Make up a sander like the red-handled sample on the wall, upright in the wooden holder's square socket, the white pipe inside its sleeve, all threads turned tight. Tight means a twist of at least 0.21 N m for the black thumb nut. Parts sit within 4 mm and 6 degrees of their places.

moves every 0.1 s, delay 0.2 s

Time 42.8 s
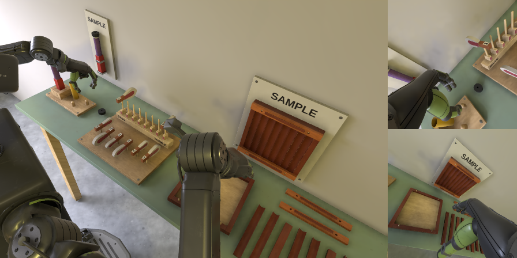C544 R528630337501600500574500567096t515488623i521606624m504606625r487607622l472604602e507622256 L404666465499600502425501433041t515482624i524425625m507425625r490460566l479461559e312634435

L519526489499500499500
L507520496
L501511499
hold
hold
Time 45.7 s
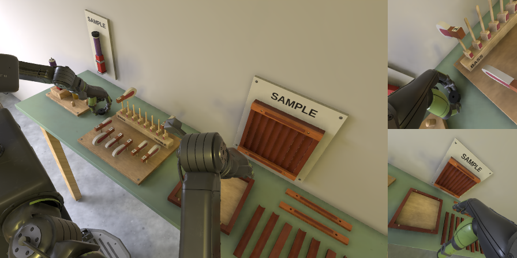C544 R528630337501600500574500567096t515488623i521606624m504606625r487607622l472604602e507622255 L416689461500600500426500433028t515476625i524433625m507432625r490460566l478461559e322633444

Lt501485496i499507498m500506497r500500497l501500497
Lt502480494i499509497m500509496
Lt502482495r500500497l501500497
L500495499t502482495i498510498m500510497r500500497
L500487500r500500497l501499498
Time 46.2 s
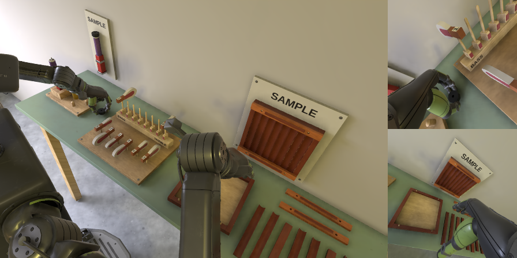C544 R528630337501600500574500567096t515488623i521606624m504606625r487607622l472604602e507622255 L416689461500600500426500433024t515473624i524435625m506433625r490460564l479461557e322633444

L496477499500495500500r500500497l500500498
L489469497500486500500i499509497m499509497r500500497l500500498
L483466496500477500500t502484495i499508497m499508497l500500498
L478466495500470500500t501485496r500499498l500499498
L476467494500466500500t501486497i499507498m500507498
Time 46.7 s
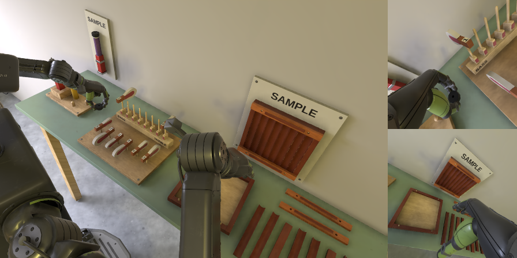C544 R528630337501600499574500567096t515488623i521606624m504606625r487607622l472604602e507622255 L414680460500600500432500426023t515473624i523435625m506434625r490460559l479461554e320633443

L475468494500464501500t501485496i499508498l500499499
L475469495500464501500t502484496m500508497r499499499l500499499e515488509
L476469497500465501500e514486509
L480474500499471501500t502485496i499507498m500507497r500499499l500499499e512484506
L486484502499480501500t502486496r500498499l500499500e508484502
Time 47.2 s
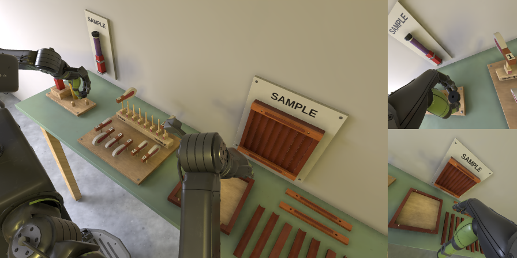C544 R528630337501600499574500567096t515488623i521606624m504606625r487607622l472604602e507621255 L401663457501600500487500401024t515474624i524436625m506434625r490459557l479459551e323629445

L491489503500486501500i499506498m500506498e503480499
L492492503500489501500t501487497e500478496
L492492503500489501500t501486496i499507498m500507498e498479495
L492492503500489501500t501484496i499508498e499480495
L491491503500489500500e499480493
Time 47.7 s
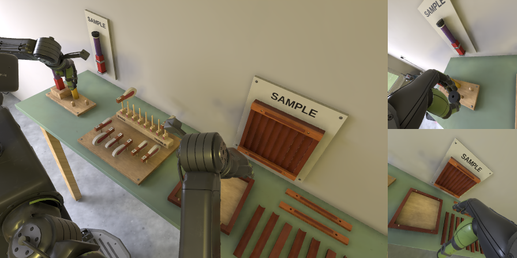C544 R528630337501600500574500567096t515488623i521606624m504606625r487607622l472604602e507622255 L394654458500600500524500403024t515474624i524435625m506434625r490457556l478458551e326620445

L486487509500481500500t502484496m499508497e499472490
L484485513500476500500t502485496e501469489
L490490508500484500500e502480493
hold
hold
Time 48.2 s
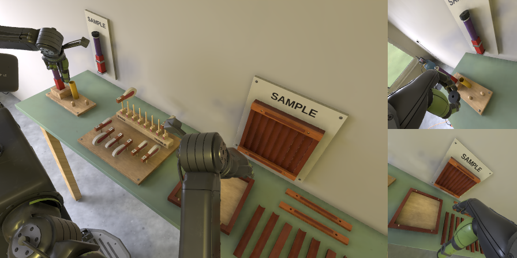C544 R528630337501600500574500567096t515488623i521606624m504606625r487607622l472604602e507622255 L388649461501600499552499415024t515473624i524436625m506434625r490457556l478458551e325607441

Lt502486497i498507498m500507498
L500499500
L500499500501502501500i499507498
L500499500501507501500
L500499500500514500500t502487497m500506498
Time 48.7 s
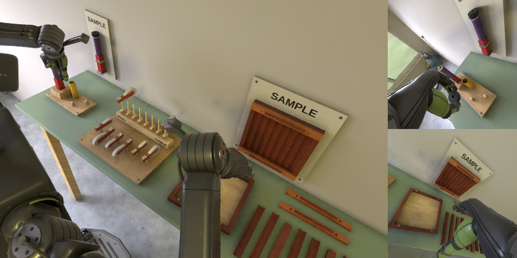C544 R528630337501600500574500567096t515488623i521606624m504606625r487607622l472604602e507622255 L387648462500600499556499417024t515474624i523435625m506434625r490457556l478458551e325605440

L501500500500522500500t501488497i499506499
L500499500500527500500t501489497m500505498
L500499500500531500500
L500499500500532500500t501490498i499505498
L500499500501533500500t501491498
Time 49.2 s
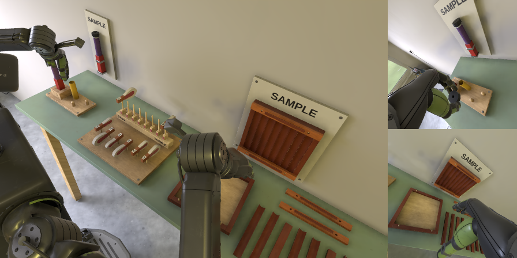C544 R528630337501600500574500567096t515488623i521606624m504606625r487607622l472604602e507622255 L387648462500600500528500404024t515474624i524435626m506434625r490457556l478458551e320617441

L496494505501531501500t501490497e488536491
L489486513500527501500t501487497i499506498e489522489
L482479521500522501500t501484496i499507498m500507497e492514491
L480475524501515500500t502481495i499509498m500508497e496504495
L479476526501510500500m500509497e497498497
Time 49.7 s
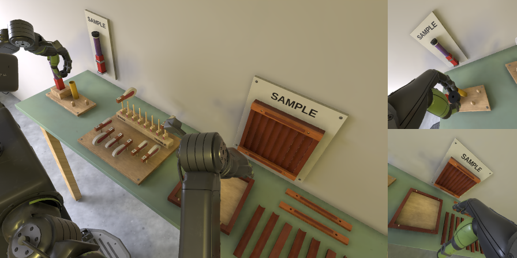C544 R528630337501600500574500567096t515488623i521606624m504606625r487607622l472604602e507622255 L385646465499600500472500404024t515474624i523435625m506434625r490457556l478458551e314638438

L480480526500507500500e497496498
L480484526500505500500t502483495m500508497e497496498
L480490525t502485496i499508497e499497499
L481495523501501501500t501486497i499507498m499507498e499499499
L485498519t501487497m499506498
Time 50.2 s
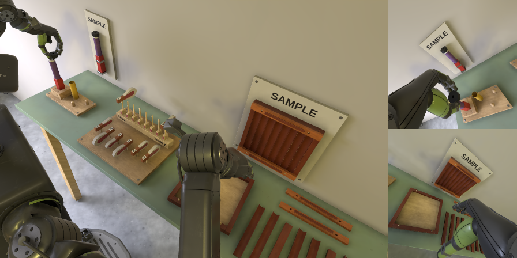C544 R528630337501600500574500567096t515488623i521606624m504606625r487607622l472604602e507622255 L373635478500600500454500411023t515473624i524436625m507434625r490457556l478458551e312639436

L490499512
Lt502488497i499506498
hold
L501499500
Lt501488497
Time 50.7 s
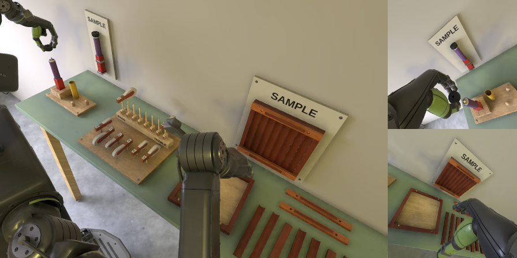C544 R528630337501600499574500567096t515488623i521606624m504606625r487607622l472604602e507622255 L366634487500600500453500412024t515474624i524436625m506434625r490457556l478458551e312639435

Lt501487497
Le497497498
L501500499
Le496495497
Le495494496
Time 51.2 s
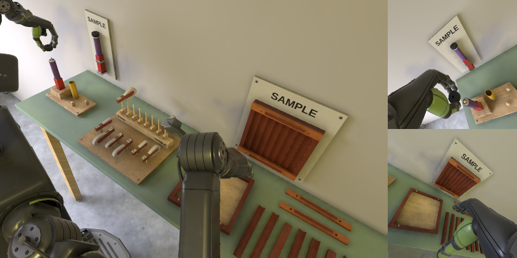C544 R528630337501600499574500567096t515488623i521606624m504606625r487607622l472604602e507622255 L366634487499600501453500412024t515474624i524436625m506434625r490457556l478458551e311638435

Le496493497
Le495494496
L501500500
Re500500501 L502500500500501499500e496494496
Le495492495
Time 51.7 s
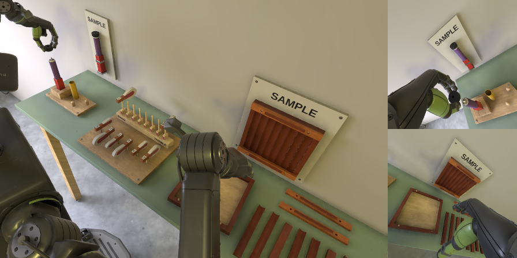C544 R528630337501600500574500567096t515488623i521606624m504606625r487607622l472604602e507622255 L366634487499600501453500412024t515474624i524436625m506434625r490457556l478458551e309635433

Re499498500 L501500499499500500500e496492495
Re499499500 Le495492495
Le496493494
L500499500e495491493
Re501502501 Le494489492
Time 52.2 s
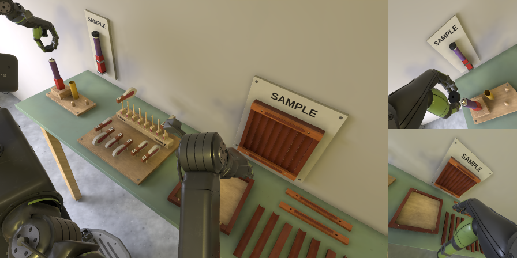C544 R528630337501600499574500567096t515488623i521606624m504606625r487607622l472604602e507621255 L366634487500600500453500412024t515474624i524436625m506434625r490457556l478458551e307631430

Le494487491
L500500500e494486490
Le494483489
L500500499e495482489
L500500499500500499500e495480487
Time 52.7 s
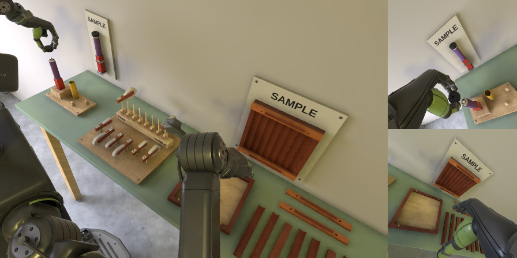C544 R528630337501600499574500567096t515488623i521606624m504606625r487607622l472604602e507622255 L366634487499600501453500412024t515474624i524436625m506434625r490457556l478458551e304625426

Le496477486
Le497475485
Le499473485
L500500500e501471484
Le503470484
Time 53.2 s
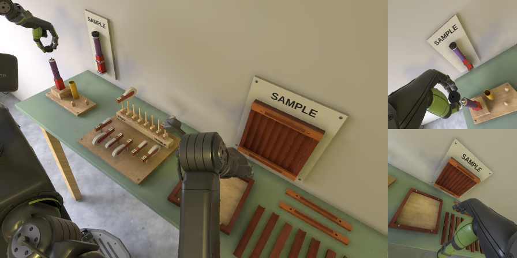C544 R528630337501600500574500567096t515488623i521606624m504606625r487607622l472604602e507622255 L366634487500600501453501412024t515474624i524436625m506434625r490457556l478458551e302613419

Le504475487
hold
hold
hold
L500500500499494500500
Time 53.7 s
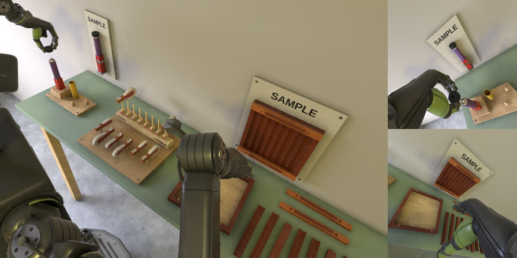C544 R528630337501600500574500567096t515488623i521606624m504606625r487607622l472604602e507622255 L366633487500600501453501412024t515474624i524436625m506434625r490457556l478458551e303601412

L500501500499488500500
L501501500500480500500
L501501500500473500500e514472493
L500502500500467501500
L500502501500466501500
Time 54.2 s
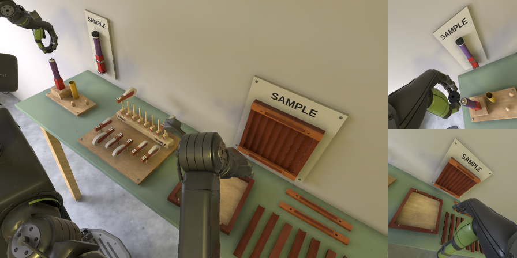C544 R528630337501600499574500567096t515488623i521606624m504606625r487607622l472604602e507622255 L366634487500600500474500403024t515474624i524436625m506434625r490457556l478458551e304597411

L501502501500465500500e523477508
L500502501500464499500e522484514
L499502501499465500500e522490518
L499502501499465500500e524492520
L500502501500465500500e524495522
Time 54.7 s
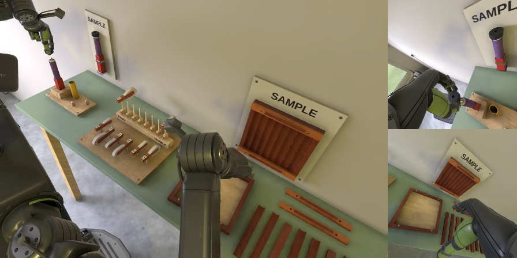C544 R528630337501600500574500567096t515488623i521606624m504606625r487607622l472604602e507621255 L366635487499600500538501407024t515474624i524436625m506434625r490457556l478458551e316582413

L500502501500464500500e525496522
L499503501500464500500
L499502501500465500500
L499501501500465500500
L499501501499465500500
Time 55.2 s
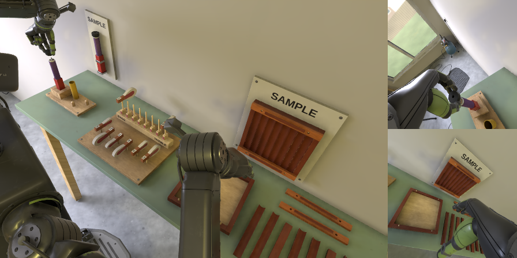C544 R528630337501600499574500567096t515488623i521606624m504606625r487607622l472604602e507621255 L366637487499600500587500450024t515474624i524436625m506434625r490457556l478458551e330579424

L499501501499467500500
L499502500500470501500
L499501500500477500500
L499500500500485500500
L499499500500492500500
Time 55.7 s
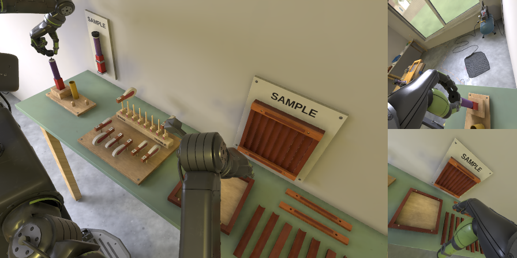C544 R528630337501600499574500567096t515488623i521606624m504606625r487607622l472604602e507621255 L366638488499600499600501509024t515474624i524436625m506434625r490457556l478458551e345577431

hold
hold
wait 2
L500500498
L501501497t500488497i498507498m501506498
L501501496
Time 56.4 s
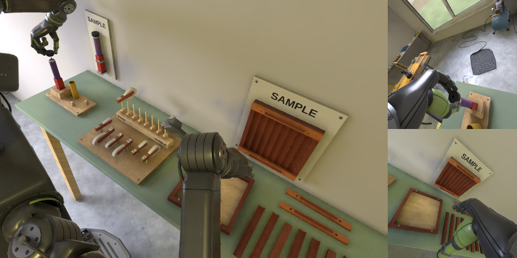C544 R528630337501600499574500567096t515488623i521606624m504606625r487607622l472604602e507621255 L366638488500600499598500519024t515474624i524436625m506434625r490457556l478458551e347578433

L501501496499500500500
L501502497
L501503498t502487497
L500504499
L500504500
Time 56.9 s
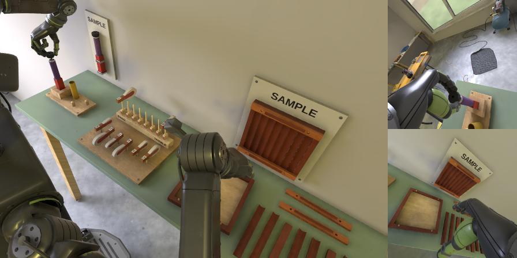C544 R528630337501600499574500567096t515488623i521606624m504606625r487607622l472604602e507621255 L367639486500600498598500519024t514474624i523436625m507434625r490457556l478458551e347578433

L499504500
L499503499
L500502499
L500499500
hold
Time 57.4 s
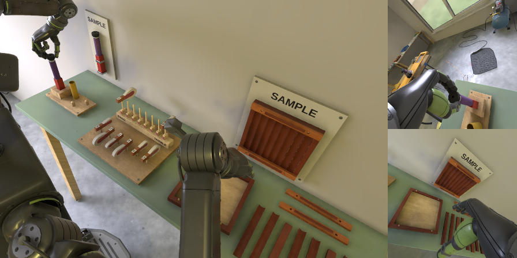C544 R528630337501600499574500567096t515488623i521606624m504606625r487607622l472604602e507621255 L367641486500600499598501519024t515474624i523436625m507434625r490457556l478458551e347578433

hold
hold
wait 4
L500499499501500500500
L500499499502502500500
L500499499501511500500
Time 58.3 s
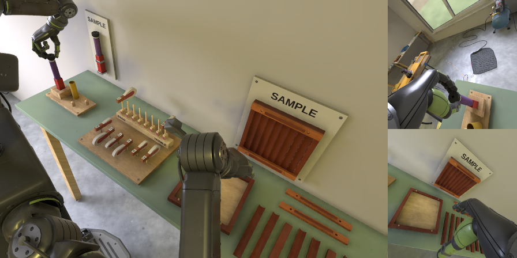C544 R528630337501600500574500567096t515488623i521606624m504606625r487607622l472604602e507621255 L367641486500600498598500519024t515474624i523436625m507434625r490457556l478458551e347578433

L500500500500523500500
L500500500500536499500
L500499500500547499500
L501499500501552499500
L501499500501552500500e454516481
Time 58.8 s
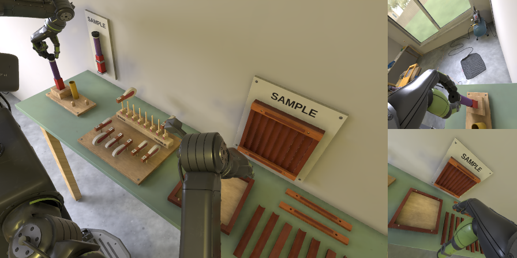C544 R528630337501600499574500567096t515488623i521606624m504606625r487607622l472604602e507621255 L367641486500600500599500487024t515474624i523436625m507434625r490457556l478458551e340578430

L502499499500553500500
L502499499500553500500
L502499499501553500500e458533480
L502499500501552500500
L502498500500551500500
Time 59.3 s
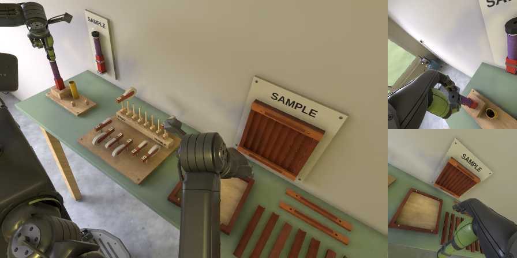C544 R528630337501600500574500567096t515488623i521606624m504606625r487607622l472604602e507621255 L367641486500600500544500410024t516474624i523436625m507434625r490457556l478458551e315589420

L502498500500550500500
L501498500501549500500
L501498500501548500500
L501498500501549500500
L500498500501551500500
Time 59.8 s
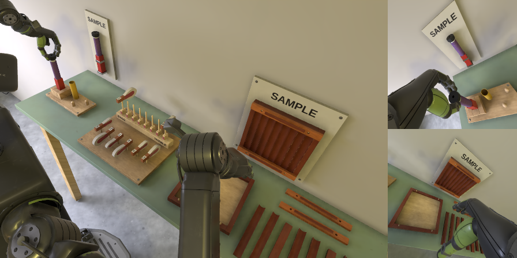C544 R528630337501600500574500567096t515488623i521606624m504606625r487607622l472604602e507622255 L367642486500600500453500412024t516474624i523436625m507434625r490457556l478458551e301607414

L500498500501553501500
L501498500501553501500
L501499500500549500500
L501499499500543501500
L500499499500529501500
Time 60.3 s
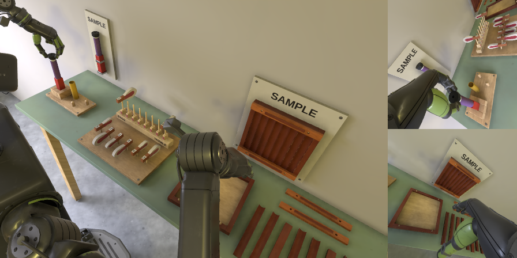C544 R527630337501600500574500567096t515488623i521606624m504606625r487607622l472604602e507622255 L367641486500600501401500488024t516474624i523436625m507434625r490457556l478458551e307622429

L500500499500512501500
Li499506499m499506497
Lt500489498i500505499
L500499499
Lm500505498
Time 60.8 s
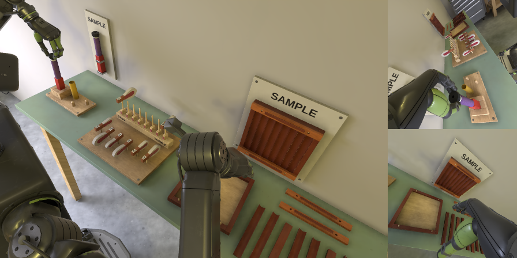C544 R528630337501600499574500567096t515488623i521606624m504606625r487607622l472604602e507622255 L367641486500600500405500531024t516474624i523435625m507434625r490457556l478458551e317630440

Lt500490497
Lt500491498i499504499
hold
L501498499t500490498i499505499
Lt500489497
Li499505498
Lt500493499i499503499m500504499
Lt500499500i500501500m500501500
L500499499500497500500t500502500i500499500m500499500
L500499499500488500500t500503500i500497500m500496500
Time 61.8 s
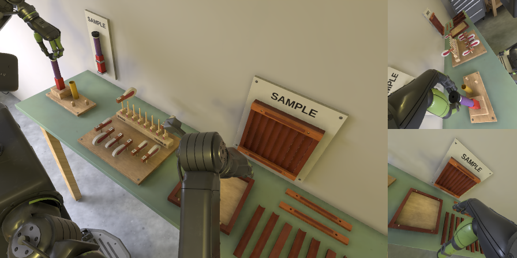C544 R528630337501600499574500567096t515488623i521606624m504606625r487607622l472604602e507622255 L367641486500600500405500531025t515475624i523435625m507433625r490457556l478458551e317630440

L500499499500476500500t500506500i500491500m500493500r500500501l500500501
L500499499500463500500m500494500r500503503l501502503
L500499499500453500500t500503500i500495500r500503504l501503504
L501498499500450499500r500501507l500501504
L501499500501450499500t500499500r500500505l500501503e483475466
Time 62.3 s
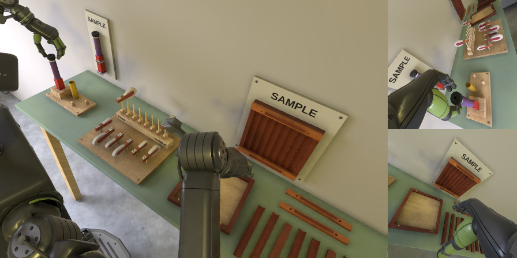C544 R528630337501600499574500567096t515488623i521606624m504606625r487607622l472604602e507621255 L367641486499600500401499488039t515481625i524426626m507426625r490459558l478460553e308623431

L501500500500451500500r500500504
L501500500500451500500r500500502l501500502
L501500500500451500500r500500502l501500502
L501499500500452499500
L500500501500450499500l500500502
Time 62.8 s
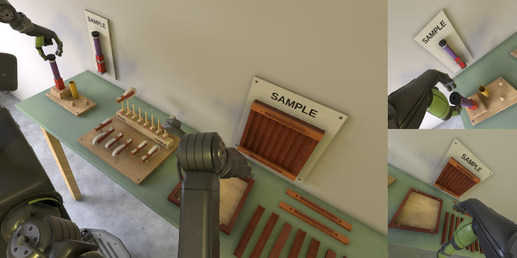C544 R528630337501600499574500567096t515488623i521606624m504606625r487607622l472604602e507621255 L367641486499600500451499413039t515480625i524426625m507426625r490460565l479461557e301607415

L499500501500449500500e529464509
L500500501500449500500
L500500501500449500500e541467517
L499500501500449500500
L498500500500449500500
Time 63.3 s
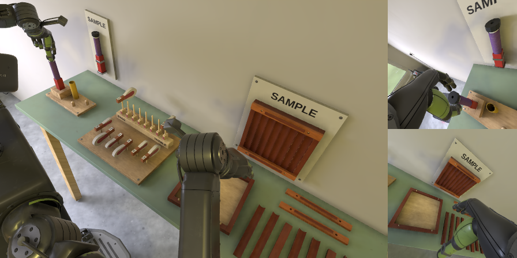C544 R528630337501600499574500567096t515488623i521606624m504606625r487607622l472604602e507622255 L367641486499600500541500409039t515480625i524426625m507426625r490460566l479461560e314588417

L498500500500449500500e540491524
L499500500500449500500
L499501500499455500500
L499500500500462500500
L499499500500478500500
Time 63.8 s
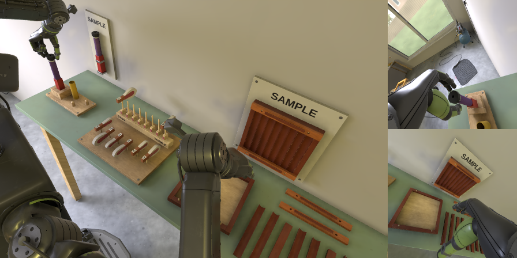C544 R528630337501600499574500567096t515488623i521606624m504606625r487607622l472604602e507622255 L367641486499600500598501479039t515480625i524426625m507426625r490460566l479461560e336578428

L499499500500492500500
hold
hold
hold
hold
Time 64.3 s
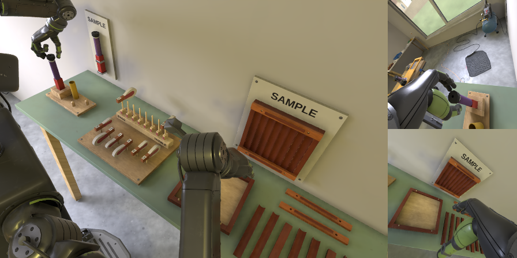C544 R528630337501600500574500567096t515488623i521606624m504606625r487607622l472604602e507622255 L367641486499600500600501507039t515480625i524426625m507426625r490460566l479461560e344578432

L499500500
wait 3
L499499499t500495500i500505500m500505500
hold
L499500499t500495500i500505500m500505500
L500500499500501500500t500495500i500505500m500505500
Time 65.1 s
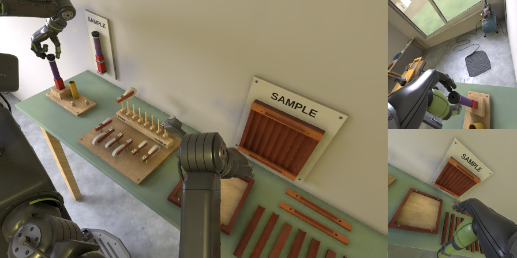C544 R528630337501600499574500567096t515488623i521606624m504606625r487607622l472604602e507622255 L366641486500600500600500507034t515478625i524429626m507429625r490460566l479461560e344578432

L500499499t500498500i500501500m500501500
L500499499500502500500t500492498i500503499m499504498r500500498l500500498
L500499499500510500500t501485496i499505498m499506497r500500497l501500497
L500499500500522500500t501484495i499507498m499508497r500500497
L501499499500536499500t500487497m500509498r500500497l501499497
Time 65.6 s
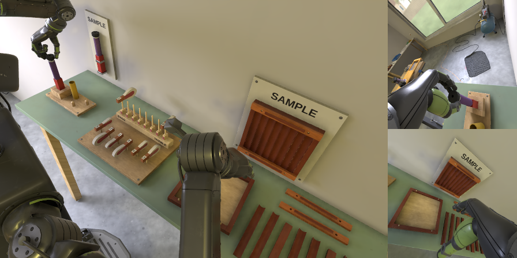C544 R528630337501600499574500567096t515488623i521606624m504606625r487607622l472604602e507622255 L367642486499600500600501503025t516473624i524434625m506432625r490460565l478461559e343578432

L501499498500547499500t499488497m500508498r500500497
L501499498501552499500r500500497l500500498
L502499498501552499500t499486496i499506499m500508497r500500497l500500498
L502498498500553500500t499483495i499507498m500509496l500500498e454527480
L502498498500553500500t499482494i499508498m500510496r500499497l500499498
